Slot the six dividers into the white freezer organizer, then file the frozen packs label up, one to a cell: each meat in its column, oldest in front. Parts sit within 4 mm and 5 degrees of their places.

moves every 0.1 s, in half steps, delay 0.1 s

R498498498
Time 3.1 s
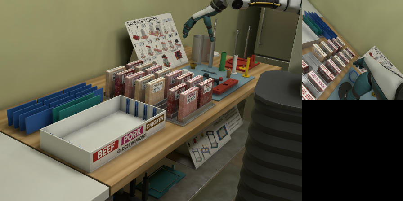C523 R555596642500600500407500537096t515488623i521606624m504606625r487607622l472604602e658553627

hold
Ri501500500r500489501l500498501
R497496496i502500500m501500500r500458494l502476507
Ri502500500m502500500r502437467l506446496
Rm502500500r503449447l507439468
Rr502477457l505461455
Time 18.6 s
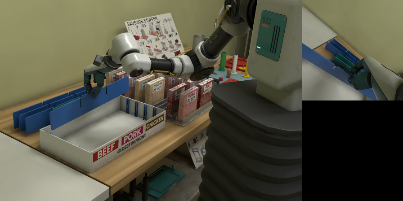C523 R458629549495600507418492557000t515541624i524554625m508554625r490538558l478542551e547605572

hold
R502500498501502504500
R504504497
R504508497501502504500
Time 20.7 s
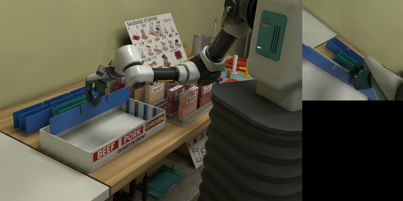C523 R458638549489599506420488558000t515541624i524554625m508554625r490538558l478542551e554609569

R502548498
R499548496
R499542496500500500500
R500528498
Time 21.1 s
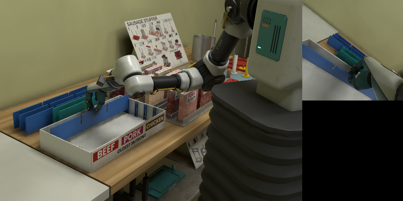C523 R458647549489599505420488558000t515541624i524554625m508554625r490538558l478542551e557612565

R500516498
hold
hold
hold
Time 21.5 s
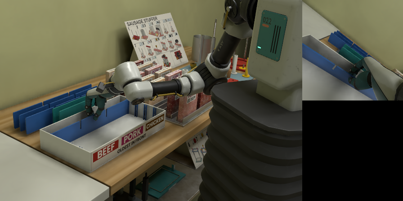C523 R458651549489599505420488558000t515541624i524554625m508554624r490538558l478542551e558614563

Rt502517493i498492497m499492496
Rt501506498i499497499m500497499
R502502498t500499500i500501500m500501500
Rt500497500i500503500m500503500
Rt500495500i500505500m500505500
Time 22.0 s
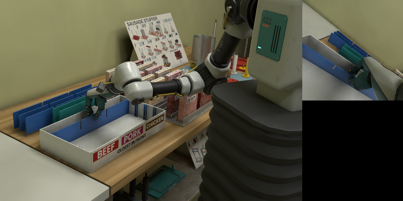C523 R458651549489599505420488558001t515539624i524555626m508555625r490538558l478542551e558614563

Rt500494500i500506500m500505500r500501504l500499501
Rt500496500i500504500m498503500r500500503l501498505
Ri500501500r500502505l500499504
R500494498r500501504l500499503
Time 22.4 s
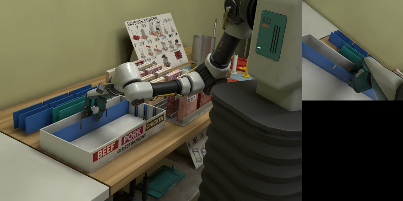C523 R458651549489599505420488558012t515533624i524561625m507560625r490539561l479540554e558614563

R500480498l500500502
R500462498m500500501r500500502
R500440500r500500502l500500502
R496426503
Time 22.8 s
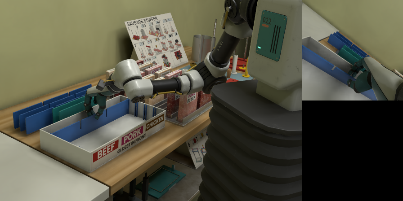C523 R458646549489599505420488558012t515533624i524560625m506561625r490540565l478540557e556611567

R482438513l500500502
R463460526500500498500l501500501
R442484543
R422496558500498498500l501499501
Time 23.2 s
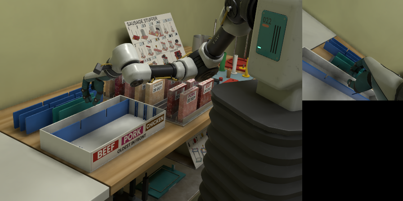C523 R453636553490599505419489558012t515533624i524560625m506560626r490540566l478540559e547602576

R413502566
R411502568502498498500
R413504568
R413504568
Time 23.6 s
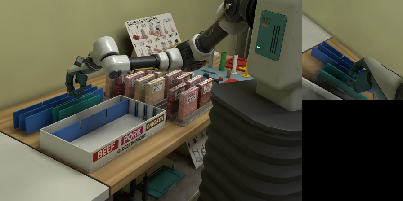C523 R438636566492600505419490557012t515533624i524560625m506560626r490540566l479539560e539598575

R422502560500498500500
R433502553
R453502535
R474500518502500500500
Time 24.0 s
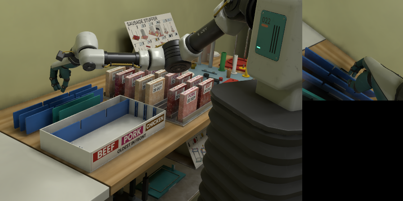C523 R420638581493600504418492557012t515533624i524560625m506560626r490540566l479539560e524597565

R491498507
hold
hold
R502496498
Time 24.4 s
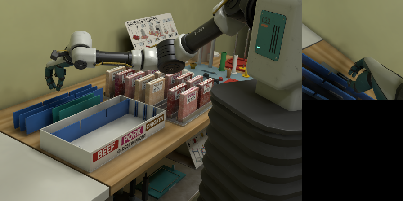C523 R417638583493600505418492557012t515533624i524560625m506560626r490540566l479539560e522597564

hold
R502498498
R504512497
R504528497
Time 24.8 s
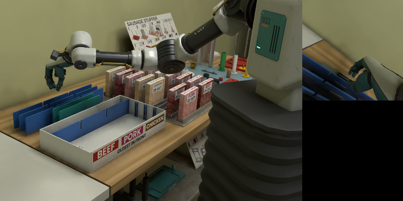C523 R417638583493600505418492557012t515533624i524560625m506560626r490540566l479539560e522597563

R504540497
R502540498
R502534498
R502524500
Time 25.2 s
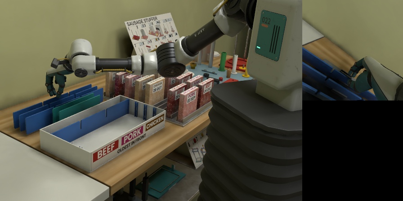C523 R417646582493600505418492557012t515533624i524560625m506560626r490540566l479539560e522599560

R504512497
hold
hold
hold
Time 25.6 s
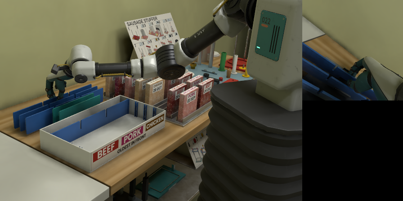C523 R417650582493600505418492557012t515533624i524560625m506560626r490540566l479539560e522600558

hold
hold
R504494501
hold
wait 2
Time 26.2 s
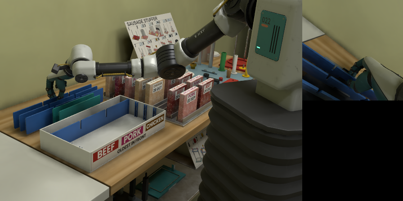C523 R417650583493600505418492557012t515533624i524560625m506560626r490540566l479539560e522600559

Rt500504501i500495500m500494500
hold
Rt500505500i500495500m500494499
Rt500506500i500494500m500494500
R502494500t500506500i500495500
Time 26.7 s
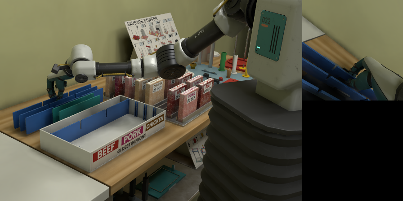C523 R417650583493600505418492557002t515537625i524555626m507554626r490540566l479539560e522600559

R502492500t501509497i499497498m499496498r500501499l500500499
R504486497t502519492i498494496m499493494r500500497l500500498
R506474497t503526487i497490494m499489492l501500497
R506452497t503524489r500500497
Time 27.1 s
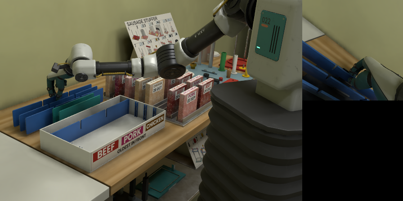C523 R418648582493600505418492557000t515540624i523554625m507554625r490540564l479539558e523600560

R504426497i497488496m498487494r500500497l501501497
R504408497r500500497
R506406497r500500497l500500498
R516422487i498487495m501489494r500500497l500500498
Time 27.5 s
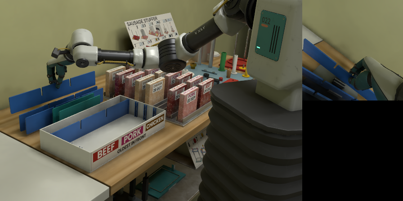C523 R418631582493600505418491557000t515540624i522554626m503552625r490540561l479540555e523595567

R532448473500500500500
R554474455i498487494r500501497l500501498
R576488440
R588496430502500498500
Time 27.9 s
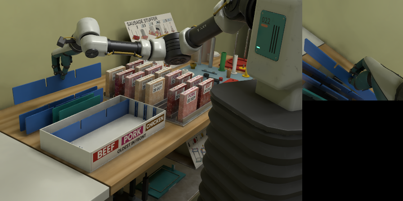C523 R428625574492600506418491557000t515540624i523554625m504552625r490540557l479540552e531591577

R594500427t502524490r499501499l500501499
R592500425
R590500426500500498500
R590500426r500502499l500501499
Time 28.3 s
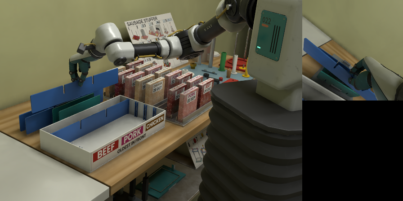C523 R445625561493600507418490557000t515539624i522554625m504552625r490541557l478541551e538590582

R590500426502502498500
R579502433
R564506444
R543512461
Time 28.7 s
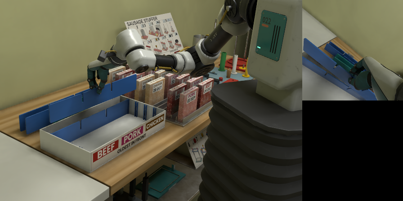C523 R464626545493600507419490557000t515539624i522554625m504552625r490543556l478542551e550606571

R521520479500500498500
R509518491
hold
hold
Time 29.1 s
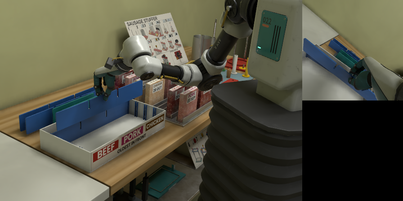C523 R467629543494600507419491557000t515539624i522554625m504552625r490543556l478542551e554611566

Rt501524489
hold
hold
R499498496
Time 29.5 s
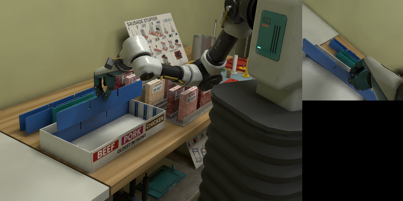C523 R467629543494600507418491557000t514540624i522554625m504552625r490543556l478542551e554611566

R497500494
hold
hold
hold
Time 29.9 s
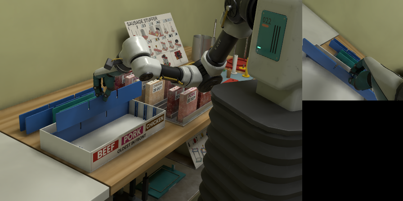C523 R467629543494600507418491557000t514540624i522553625m504552625r490542556l478542551e554612565

Rt501523490r500498501
hold
Rr500498501
Rr500498501
Rr500498501
Rr500498501
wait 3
R501500496500498500500
R501502496500494500500
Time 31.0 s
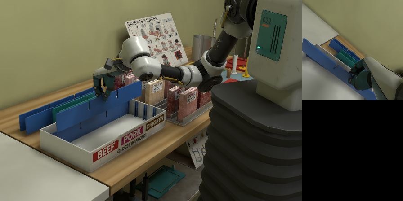C523 R467630543494600507418491557000t514540624i522553625m504552625r490538558l478542551e554612565

R500504498500492500500
R500504498500492502500
R499504496500492502500
R501504496500494500500
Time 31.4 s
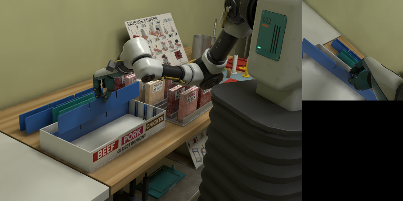C523 R466631543493600507416491553000t514540624i522553625m504552625r490538558l478542551e555610567

R501510496500496500500
R499514496
R499516496
R499514496
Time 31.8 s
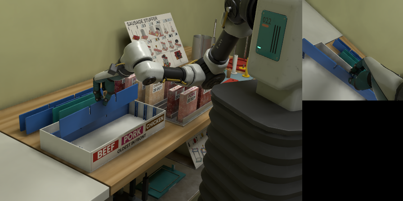C523 R466634542493600507414491550000t514540624i522553625m504552625r490538558l478542551e557610568

R499508496
R499502494
R499500496498500500500
R500504498496500503500
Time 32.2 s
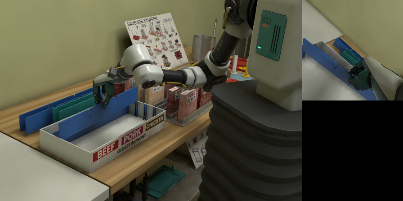C523 R466636542493600506414491551000t514540624i522553625m504552625r490538558l478542551e558612566

R500504500496500503500
R502506500496500503500
hold
hold
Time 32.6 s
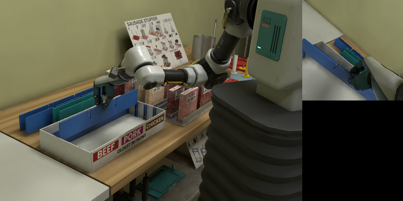C523 R466637543491600503414491551000t514540624i522553625m504552625r490538558l478542551e559610569

hold
R502508498
R502520498
R502536498
R499546496
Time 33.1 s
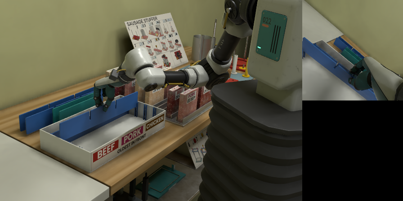C523 R467640543491600504414491551000t514540624i522553625m504552625r490538558l478542551e560611568

R499546496
R500538498
R500526498
R499516496
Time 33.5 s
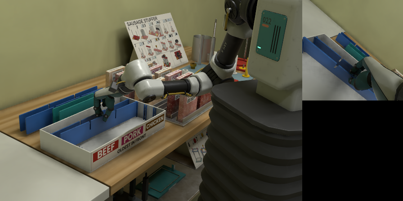C523 R467649543491600504414491551000t514540624i522553625m504552625r490538558l478542551e564614563

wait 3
Rt500512496i499494498m500494498
Rt500501500i500500501m500499500
Rt500498500i500502500m500502500
Rt500496500i500505500m500504500
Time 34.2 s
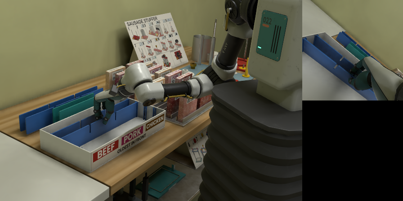C523 R467651543491600504414490551001t513538625i522555626m504553626r490538558l478542551e565615562

Rt501495499i500506499m500506499r500500502l500499501
R500500498t501495500i501506500m501506500r500501505l501497503
Rt501497500i501502500m502504500r500501504l500499504
Rt501499500r500500503l500499503
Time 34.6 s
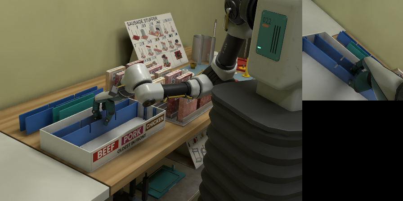C523 R466652542491600504414491551011t514534624i523560625m504559625r490538560l478541552e565615562

R502488498r500500502l500499505
R500470498r500500502
R500448498l501499504
R498426498r500501501
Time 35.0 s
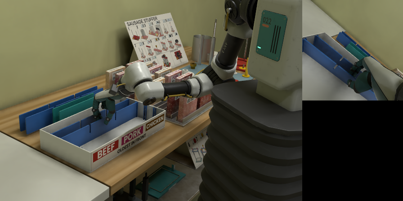C523 R467649543491600504414491551012t515533624i523560625m506560625r490539564l478539558e564614563

R487428506r500501501
R471448521500502500500r500501501
R449474538r500501501
R428492556500504498500
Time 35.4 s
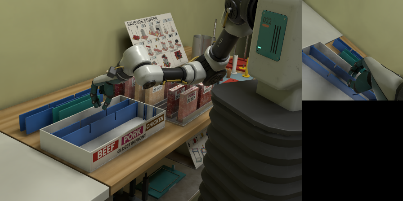C523 R464636545491600504415490551012t515533624i523560625m506560625r490540565l479539559e557607573

R415500566
R410502570502504500500
R410502570502504500500
R412502570502504502500
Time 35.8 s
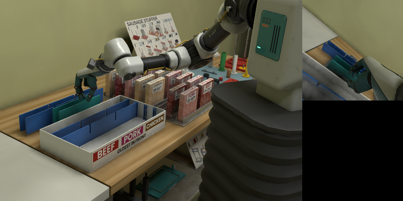C523 R445636561493600504416492554012t515533624i523560625m506560625r490540566l479539560e542597578

R417502567502504502500
R426504558
R442502545502502500500
R462502530
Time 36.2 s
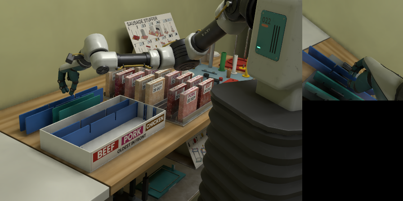C523 R428637575493600504417492556012t515533624i523560625m506560625r490540566l479539560e531597571

R480500513500502502500
hold
R502498500
hold
